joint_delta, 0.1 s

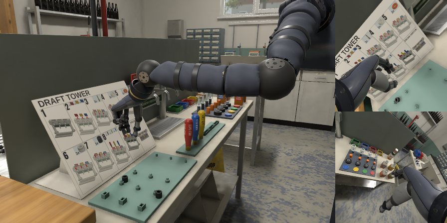R joints 110 94 -89 129 -99 77 -144, 420 -379 1226, 0 0 -100, 100 0 0, 96, tips 15 -12 123, 21 106 124, 4 106 125, -13 107 122, -28 104 102. L joints -27 54 38 86 70 -56 -19, 381 646 961, 1 0 -100, -99 -16 -1, 27, tips 15 -25 125, 23 -67 126, 6 -68 126, -10 -40 66, -22 -39 59. Torso joints 824. Base. Camera -282 1060 1233, 73 -63 -26, -65 -76 0

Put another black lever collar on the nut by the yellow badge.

L504484508410560515363500t500500500i500500500m500501500r500500500l500500500 B500500500
